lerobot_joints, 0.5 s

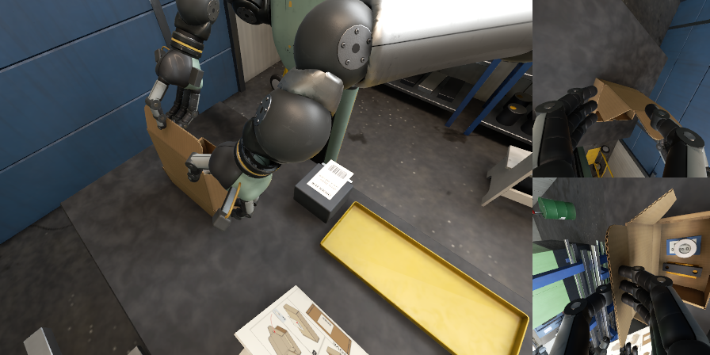R joints 148 28 -124 124 -70 0 11, 561 -180 280, 63 -15 -76, -74 17 -65, 0, tips 0 -11 144, 23 5 146, 0 5 145, -23 5 145. L joints 117 23 -106 74 -55 41 -105, 651 11 269, 8 -57 -82, 11 -81 57, 69, tips 0 44 145, 23 -42 146, 0 -43 146, -23 -43 147. Torso joints 711. Base. Camera 803 213 632, -48 -30 -82, -47 88 -5
{"right_j1.pos": 147.8, "right_j2.pos": 28.4, "right_j3.pos": -123.7, "right_j4.pos": 124.2, "right_j5.pos": -69.6, "right_j6.pos": 0.1, "right_j7.pos": 11.2, "right_grip.pos": 0, "right_thumb_x.pos": 0.0, "right_thumb_y.pos": -10.8, "right_thumb_z.pos": 144.4, "right_index_x.pos": 23.0, "right_index_y.pos": 4.9, "right_index_z.pos": 145.9, "right_middle_x.pos": 0.0, "right_middle_y.pos": 5.2, "right_middle_z.pos": 145.5, "right_ring_x.pos": -23.0, "right_ring_y.pos": 5.4, "right_ring_z.pos": 145.0, "left_j1.pos": 117.3, "left_j2.pos": 23.3, "left_j3.pos": -106.2, "left_j4.pos": 73.7, "left_j5.pos": -55.4, "left_j6.pos": 40.8, "left_j7.pos": -104.9, "left_grip.pos": 55, "left_thumb_x.pos": 0.0, "left_thumb_y.pos": 44.4, "left_thumb_z.pos": 144.7, "left_index_x.pos": 23.0, "left_index_y.pos": -42.3, "left_index_z.pos": 146.2, "left_middle_x.pos": 0.0, "left_middle_y.pos": -42.6, "left_middle_z.pos": 146.4, "left_ring_x.pos": -23.0, "left_ring_y.pos": -42.9, "left_ring_z.pos": 146.6, "t1.pos": 711.3, "forward.pos": 0.0, "left.pos": 0.0, "turn_left.pos": 0.0}

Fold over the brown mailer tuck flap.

{"right_j1.pos": 143.6, "right_j2.pos": 20.2, "right_j3.pos": -127.7, "right_j4.pos": 136.5, "right_j5.pos": -72.9, "right_j6.pos": -21.8, "right_j7.pos": 31.7, "right_grip.pos": 0, "right_thumb_x.pos": 0.0, "right_thumb_y.pos": 15.5, "right_thumb_z.pos": 129.2, "right_index_x.pos": 23.0, "right_index_y.pos": -10.3, "right_index_z.pos": 138.6, "right_middle_x.pos": 0.0, "right_middle_y.pos": -8.1, "right_middle_z.pos": 139.1, "right_ring_x.pos": -23.0, "right_ring_y.pos": -6.6, "right_ring_z.pos": 139.1, "left_j1.pos": 117.3, "left_j2.pos": 23.2, "left_j3.pos": -106.3, "left_j4.pos": 73.5, "left_j5.pos": -55.3, "left_j6.pos": 40.8, "left_j7.pos": -105.0, "left_grip.pos": 55, "left_thumb_x.pos": 0.0, "left_thumb_y.pos": 44.8, "left_thumb_z.pos": 144.7, "left_index_x.pos": 23.0, "left_index_y.pos": -42.5, "left_index_z.pos": 146.0, "left_middle_x.pos": 0.0, "left_middle_y.pos": -42.6, "left_middle_z.pos": 146.4, "left_ring_x.pos": -23.0, "left_ring_y.pos": -43.0, "left_ring_z.pos": 146.8, "t1.pos": 711.5, "forward.pos": 0.1, "left.pos": 0.0, "turn_left.pos": 0.0}
